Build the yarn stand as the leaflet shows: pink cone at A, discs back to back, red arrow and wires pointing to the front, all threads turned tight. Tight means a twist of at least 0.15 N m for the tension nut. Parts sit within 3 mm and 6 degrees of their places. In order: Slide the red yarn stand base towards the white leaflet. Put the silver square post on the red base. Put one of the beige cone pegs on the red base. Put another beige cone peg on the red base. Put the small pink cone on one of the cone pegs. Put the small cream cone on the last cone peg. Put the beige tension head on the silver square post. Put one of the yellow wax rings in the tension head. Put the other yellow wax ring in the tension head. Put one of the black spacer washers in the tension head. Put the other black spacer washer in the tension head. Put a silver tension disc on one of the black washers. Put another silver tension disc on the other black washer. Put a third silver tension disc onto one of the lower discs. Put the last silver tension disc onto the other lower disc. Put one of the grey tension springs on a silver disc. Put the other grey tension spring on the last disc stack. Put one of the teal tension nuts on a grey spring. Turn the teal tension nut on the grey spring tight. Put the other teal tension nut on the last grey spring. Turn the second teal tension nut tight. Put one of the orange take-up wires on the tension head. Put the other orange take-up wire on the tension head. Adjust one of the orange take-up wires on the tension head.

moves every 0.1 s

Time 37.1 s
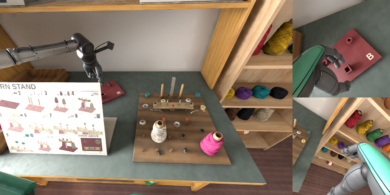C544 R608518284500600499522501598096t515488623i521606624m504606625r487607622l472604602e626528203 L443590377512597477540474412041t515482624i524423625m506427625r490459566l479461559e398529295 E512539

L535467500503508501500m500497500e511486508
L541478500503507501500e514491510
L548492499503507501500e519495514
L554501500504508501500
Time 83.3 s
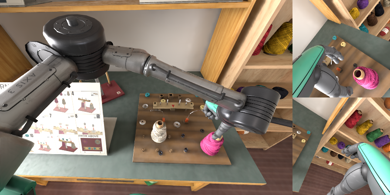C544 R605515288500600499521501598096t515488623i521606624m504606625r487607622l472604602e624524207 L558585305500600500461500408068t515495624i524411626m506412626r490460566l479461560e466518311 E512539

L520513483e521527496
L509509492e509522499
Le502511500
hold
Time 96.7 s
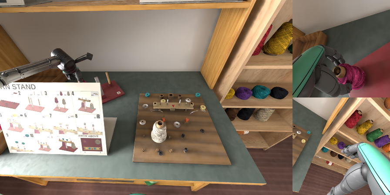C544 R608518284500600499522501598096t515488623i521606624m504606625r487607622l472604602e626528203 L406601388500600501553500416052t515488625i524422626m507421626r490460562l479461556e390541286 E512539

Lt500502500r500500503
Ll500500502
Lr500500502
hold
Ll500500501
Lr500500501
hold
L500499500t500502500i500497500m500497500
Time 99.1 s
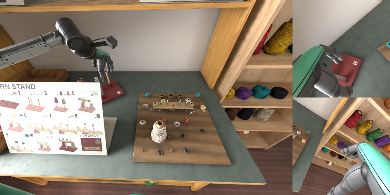C544 R605515288500600499521501598096t515488623i521606624m504606625r487607622l472604602e624524207 L456568363500600501488501401067t515494625i524412626m507412626r490460566l478461559e385531286 E512539

L543492468500526500500
L543493468499526500500
L543496467499526500500
L544497466499527499500
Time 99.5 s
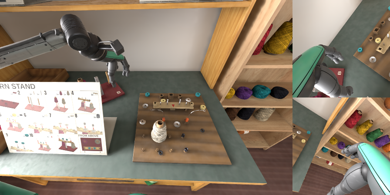C544 R605514287500600499521501598096t515488623i521606624m504606625r487607622l472604602e624523207 L471565352499600501458501409067t515494625i524412626m507412626r490460566l478461559e387530288 E512539

L544499464500526500500
L543500463500525500500
L543503461500524500500e511500513
L542506461499522499500e513500514
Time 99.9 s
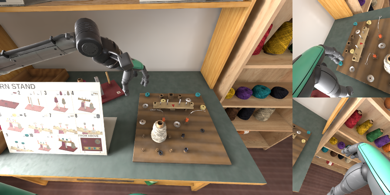C544 R605514288500600499521501598096t515488623i521606624m504606625r487607622l472604602e624524207 L490566335499600501426500432067t515494625i524412626m507412626r490460566l478461559e391531293 E512539

L541511461499520499500e517502516
L538517462499517500500
L534524465500514500500
L529529469500511500500
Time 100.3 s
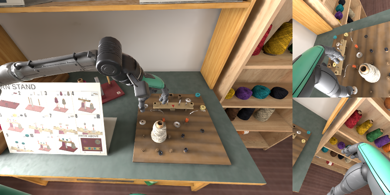C544 R608519284500600499522501598096t515488623i521606624m504606625r487607622l472604602e626528203 L508577317499600501413500451067t515494625i524412626m507412626r490460566l478461559e401537298 E512539

L521534476
L514535483500503499500
L507530491
L503520497
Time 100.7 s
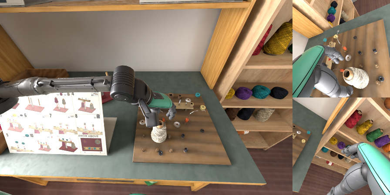C544 R608519284500600499522501598096t515488623i521606624m504606625r487607622l472604602e626528203 L513588311500600501411500455067t515494625i524412626m507412626r490460566l478461559e405543300 E512539

L500510499
L500503500
hold
hold
L501503502
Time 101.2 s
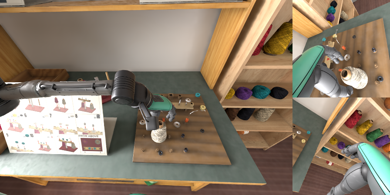C544 R608518284500600499522501598096t515488623i521606624m504606625r487607622l472604602e626528203 L513591311500600501411501455067t515494625i524412626m507412626r490460566l478461559e405544300 E512539

L501507504499500501500
L501512504e503501502
L501515503
L501516502500499500500
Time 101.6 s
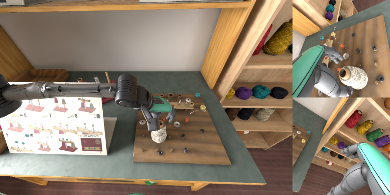C544 R605515288500600499521501598096t515488623i521606624m504606625r487607622l472604602e624524207 L510592315499600500411500454067t515494625i524412626m507412626r490460566l478461559e403541302 E512539

L500517501
L500515501
L500512500
L500506499
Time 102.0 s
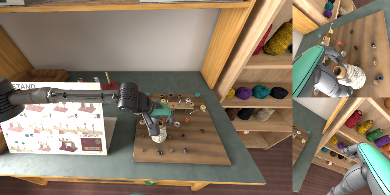C544 R605515288500600499521501598096t515488623i521606624m504606625r487607622l472604602e624524207 L511598316499600500411499454067t515494625i524412626m507412626r490460566l478461559e404544302 E512539

hold
L500500500
Lt500497500i500502500m500503500
Lt500495500i500504500m500505500
hold
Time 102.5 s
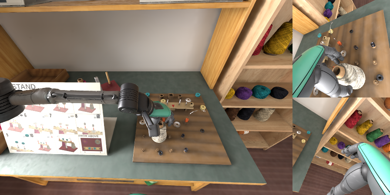C544 R605515288500600499521501598096t515488623i521606624m504606625r487607622l472604602e624524207 L511598316499600500411499454063t515492625i524413626m507414626r490460566l478461559e404544302 E512539

Lt500496500i500504500m500505500
Lt500496500i500504500m500506500
Lt500496500i500504500
Lt500496500i500505500m500506500
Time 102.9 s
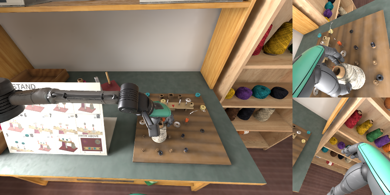C544 R605515288500600499521501598096t515488623i521606624m504606625r487607622l472604602e624524207 L511598316499600500411499454051t515487625i524419626m507421626r490460566l478461559e404544302 E512539

Lt500496500i500505500m500506500
Lt500496500i500505500m500506500
Lt500501500i500506500m500501500
Li500506500m500501499
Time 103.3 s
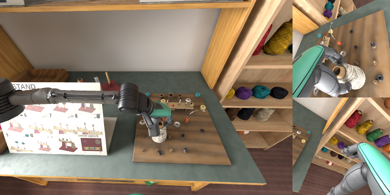C544 R605515288500600499521501598096t515488623i521606624m504606625r487607622l472604602e624524207 L511598316500600500411500454046t515486625i524424626m507424626r490460566l478461559e404544302 E512539

Li500506500
Lt500495499i500501499m500503499
Lt500488499i500502499m500506499r500499498l501500498
Lt501483498i499504499m500508498r500500497
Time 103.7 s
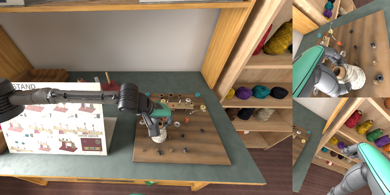C544 R605515288500600499521501598096t515488623i521606624m504606625r487607622l472604602e624524207 L511598316499600500411499454045t515486624i524426625m507426625r490460566l479461559e404544302 E512539

Lt501484498i499507499l501500497
Li499508499m499509498r500500497
Lt501485498r500500497l501500497
Lr500500497
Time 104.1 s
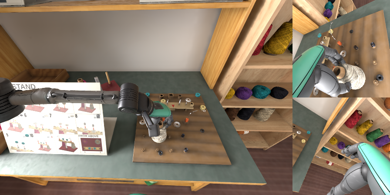C544 R605515288500600499521501598096t515488623i521606624m504606625r487607622l472604602e624524207 L511598316499600500411499453043t515485624i524427625m506426625r490460562l479461555e404544302 E512539

Lr500500497l500500498
Lr500500497l500500498
hold
L500496500r500499498l500499498
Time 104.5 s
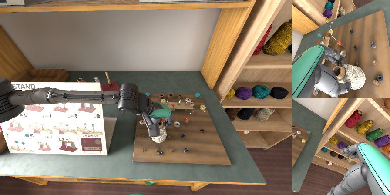C544 R605515288500600499521501598096t515488623i521606624m504606625r487607622l472604602e624524207 L511598316499600500411499454043t515485624i524427625m506426625r491460559l479461553e404544302 E512539

L500491500
L499482500
L498474501r499499499l500499499
L493466504
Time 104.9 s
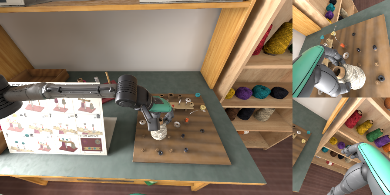C544 R605515288500600499521501598096t515488623i521606624m504606625r487607622l472604602e624524207 L510592316500600500411500454043t515485624i524427625m506426626r490459557l479460552e403542302 E512539

L485463510500499500500
L476463518500496500500r500499499l500499499e481480488
L467466526500492500500e477481483
L462471532500488500500
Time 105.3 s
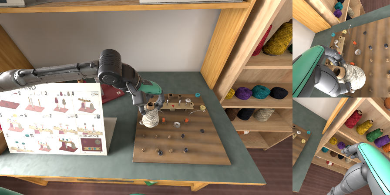C544 R608519284500600500522501598096t515488623i521606624m504606625r487607622l472604602e626528204 L503581321500600500415500448043t515485624i524427625m506426626r490458556l478458551e399539296 E512539

L459477536500485500500
L459482540500483500500
L460485542500482500500
L461488543500480500500
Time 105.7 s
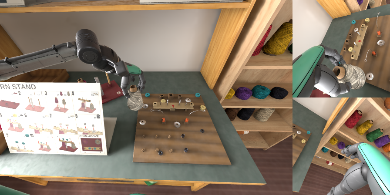C544 R608519284500600499522501598096t515488623i521606624m504606625r487607622l472604602e626528204 L489574335500600500427500432043t515485624i524427625m506426626r490458556l478458551e392536289 E512539

L461490544500479500500
L462492545500478500500
L463493546500478501500
L464494547501478501500e503495504
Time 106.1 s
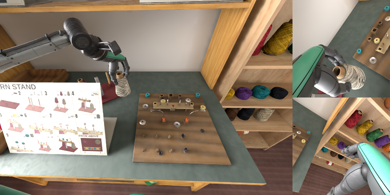C544 R608519284500600499522501598096t515488623i521606624m504606625r487607622l472604602e626528204 L474571353500600499450500413043t515485624i524427625m506426626r490458556l478458551e390535287 E512539

L465495547501478501500
L466495548501479500500
L466496549501480500500
L467498549501481500500
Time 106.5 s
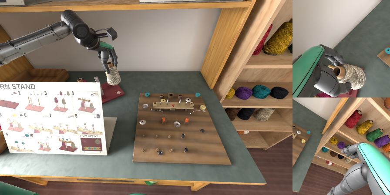C544 R605515288500600499521501598096t515488623i521606624m504606625r487607622l472604602e624524207 L455565378500600500481500402043t515485624i524427625m506426626r490458556l478458551e390530292 E512539

L468499550501482501500
L469500550501485501500
L470501551501487501500
L472503550501490500500e526497520
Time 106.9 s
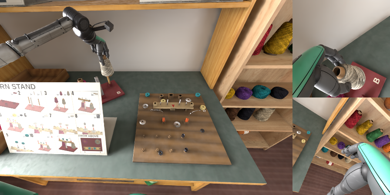C544 R605515288500600499521501598096t515488623i521606624m504606625r487607622l472604602e624524207 L442566398500600499502499400043t515485625i524427625m506426626r490458556l478458551e398531299 E512539

L475505546
L480507537501498501500
L488509524t500484498r500499499
L495507512
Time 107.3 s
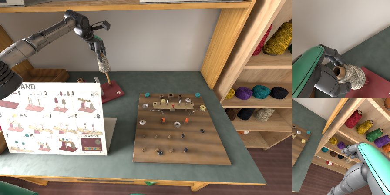C544 R605515288500600499521501598096t515488623i521606624m504606625r487607622l472604602e624524207 L435569411500600499505499400043t515485625i524427625m506426626r490457556l478458551e408530306 E512539

L499503504
hold
hold
hold
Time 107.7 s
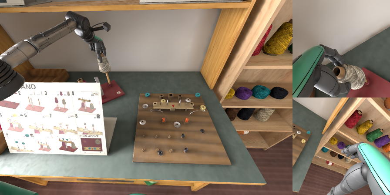C544 R608518284500600499522501598096t515488623i521606624m504606625r487607622l472604602e626528203 L439573409500600500504500400043t515485625i524427625m506426626r490457555l478458550e412534305 E512539

L501503501
L501506502499500500500
L501511502
L501515501
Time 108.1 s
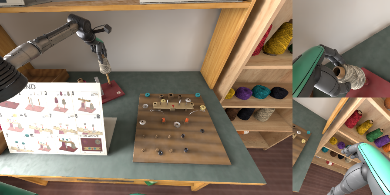C544 R605515288500600499521501598096t515488623i521606624m504606625r487607622l472604602e624524208 L435573412500600499505499400043t515485625i524427625m506426626r490457555l478458550e410531307 E512539

L500522500
L500528500
L499533499m501509497
L500534500
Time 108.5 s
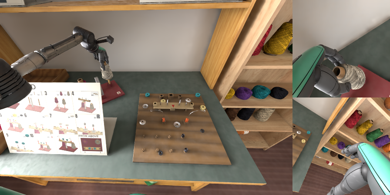C544 R608518284500600499522501598096t515488623i521606624m504606625r487607622l472604602e626528203 L439588409500600499504499400043t515485625i524427625m506426625r490457555l478458550e413539305 E512539

L500533500
L500530500e502507501
L500523499e501505501
L500515500
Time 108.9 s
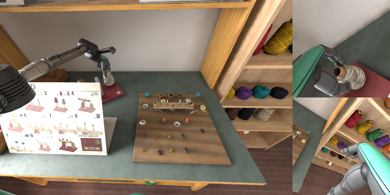C544 R605515288500600499521501598096t515488623i521606624m504606625r487607622l472604602e624524207 L435595412500600499505499400043t515485625i524427625m507427625r490457555l478458550e410539307 E512539

L500510500
L500508500t501488498i499505499m500506498
Lt500496500i500502500m500502500
Lt500501500i500499500m500499500
Lt500501500i500499500m500499500
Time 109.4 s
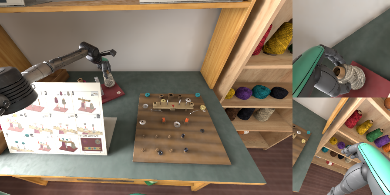C544 R608518284500600499522501598096t515488623i521606624m504606625r487607622l472604602e626528203 L439601410500600499504499400046t515486625i524426626m507425626r490457555l478458550e414544305 E512539

Lt500502500i500498500m500498500
Lt500502500i500498500m500498500
Lt500505500i500492500m500493500r500501501l500501501
Li500491500m500491500r500501502l501503503
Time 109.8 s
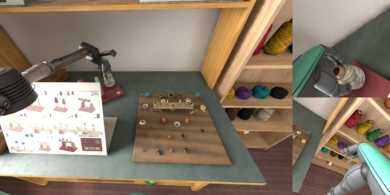C544 R605515288500600499521501598096t515488623i521606624m504606625r487607622l472604602e624524207 L435598412500600499505499400054t515490625i524421626m507420626r490458556l478459551e411541307 E512539

Lt500502500i500493500m499494500r500501505l500501504
Lr500501504l501502504
Lt500499500r500501507l500501505
hold
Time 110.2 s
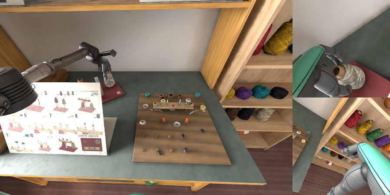C544 R605515288500600499521501598096t515488623i521606624m504606625r487607622l472604602e624524207 L435598412500600499505499400059t515491625i524416626m506416626r490459563l479461557e411541307 E512539

Lr500501505l500500503
hold
Ll501500502
hold
L500497500t501505500i500495500m500495500
L500491500
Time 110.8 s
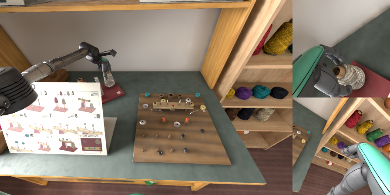C544 R605515288500600499521501598096t515488623i521606624m504606625r487607622l472604602e624524207 L435597412500600499505499400063t515492625i524414626m506414626r490460566l479461560e411541307 E512539

L502483498m500496500
L507477496t500501500
L517476490
L529478484
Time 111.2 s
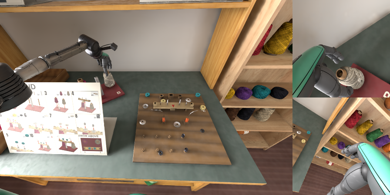C544 R605515288500600499521501598096t515488623i521606624m504606625r487607622l472604602e624524207 L440589409500600499505499400068t515495625i524411626m506412626r490460566l479461560e409538306 E512539

L539483478499501500500
L547488474
L551492472500502500500e501495501
L553496471500502500500e504497502
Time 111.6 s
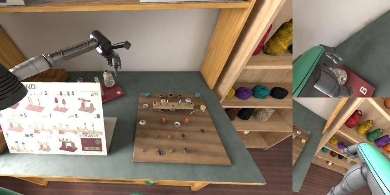C544 R605515288500600499521501598096t515488623i521606624m504606625r487607622l472604602e624524207 L456585400500600499504499400068t515495625i524411626m506412626r490460566l479461560e408537306 E512539

L552499471500502500500e508498505
L552502471499502500500e512501507
L552502472499502500500e516502508
L553503472500502500500e519501509
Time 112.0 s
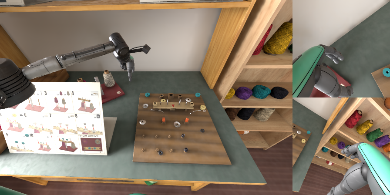C544 R605515288500600499521501598096t515488623i521606624m504606625r487607622l472604602e624524207 L479584388500600499501499400068t515495625i524411626m506412626r490460566l479461560e412536308 E512539

L553505471500502500500
L552507471500502500500
L552507472500502500500
L551509472500502500500
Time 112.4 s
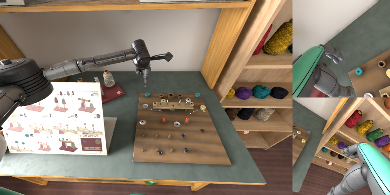C544 R605515288500600499521501598096t515488623i521606624m504606625r487607622l472604602e624524207 L500587376500600500498500400068t515495625i524411626m506412626r490460566l479461560e421538312 E512539

L549512473e531504508
L545514475e530504506
L535514481500501500500e525505504
L522514487
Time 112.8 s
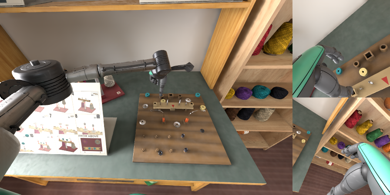C544 R608519284500600499522501598096t515488623i521606624m504606625r487607622l472604602e626528203 L519596364499600500496500400068t515495625i524411626m506412626r490460566l479461560e436544312 E512539

L510510494
hold
L500501500
hold
hold
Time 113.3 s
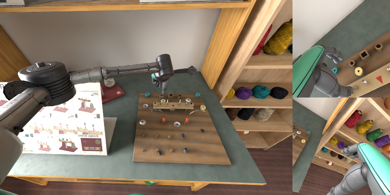C544 R605515288500600499521501598096t515488623i521606624m504606625r487607622l472604602e624524207 L518595366500600500497500400068t515495625i524411626m506412626r490460566l479461560e435541314 E512539

hold
B500499501
L499500500 B500498502
L498500500 B501496503
L498500499500501500500 B501495503
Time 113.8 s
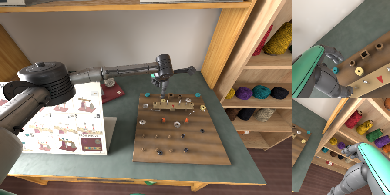C544 R608518284500600499522501598096t515488623i521606624m504606625r487607622l472604602e627528203 L521598363500600500496500400068t515495625i524411626m506412626r490460566l479461560e438545312 E512539

L498499500 B501493504
L498500500500501500500 B501492505
L497499499500501500500 B501491506
L497500499 B501491506
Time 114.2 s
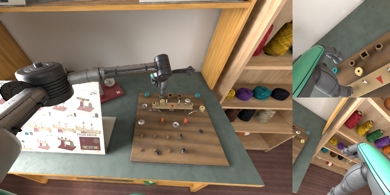C544 R608518286500600499521501598096t515488623i521606624m504606625r487607622l472604602e628527206 L519598364500600500496500400068t515495625i524411626m506412626r490460566l479461560e436544311 E512539

L496500500500502500500 B502489507
L495499500 B502488508
L496500500500502500500 B502487509
L496500499 B502486509
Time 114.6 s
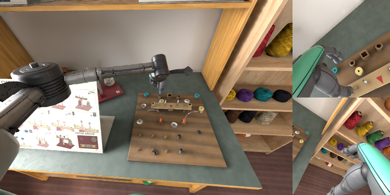C544 R607519286500600499520501598096t515488623i521606624m504606625r487607622l472604602e627528205 L516599363500600500494500400068t515495625i524411626m506412626r490460566l479461560e433545310 E512539

L495499499500502500500 B503485510
L495499500500502500500 B503484511
L495500500500503500500 B503484511
L494500500 B502483511
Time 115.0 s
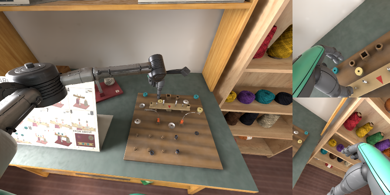C544 R607519286500600499521501598096t515488623i521606624m504606625r487607622l472604602e627529206 L514599364500600500490500400068t515495625i524411626m506412626r490460566l479461560e431546311 E512539

L494500500500502500500 B502483511
L494499500500502500500 B503482512
L494499500500503500500 B503482512
L494500501 B503482512
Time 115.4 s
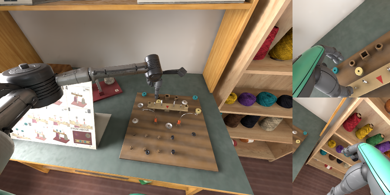C544 R608520284500600500522501598096t515488623i521606624m504606625r487607622l472604602e627529203 L514599363500600500486500401068t515495625i524411626m506412626r490460566l479461560e429546310 E512539

L493500500500502500500 B503482512
L493499499500503500500 B503481513
L493500500 B503481513
L495500500499502500500 B503482512
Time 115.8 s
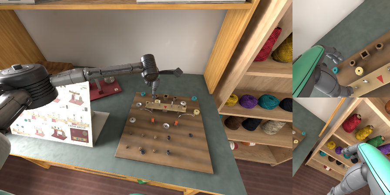C543 R608516287500600499520501598096t515488623i521606624m504606625r487607622l472604602e630526207 L511596364500600500485500401068t515495625i524411626m506412626r490460566l479461560e427543309 E512539

L495500500500503500500 B503483511
L493500501500503500500 B502483511
L493500500500502500500 B503483512
L495499500500502500500 B503483511
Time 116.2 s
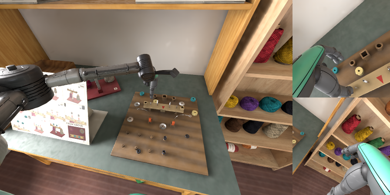C544 R608518286500600499521501598096t515488623i521606624m504606625r487607622l472604602e627527205 L508598364500600500480500402068t515495625i524411626m506412626r490460566l479461560e423544309 E512539

L495499500500502500500 B503484511
L495500501500502500500 B502485510
L495500500500502500500 B502486510
L494500500 B502487508
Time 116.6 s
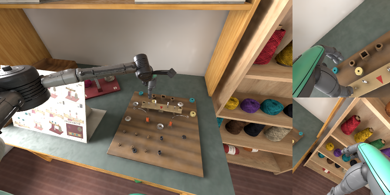C544 R607520286500600499521501598096t515488623i521606624m504606625r487607622l472604602e626529205 L505600364499600500477500403068t515495625i524411626m506412626r490460566l479461560e420546308 E512539

L495499500500501500500 B502488508
L496500501500502500500e496496499 B502488507
L497500501 B501489507
L497500500 B501491506
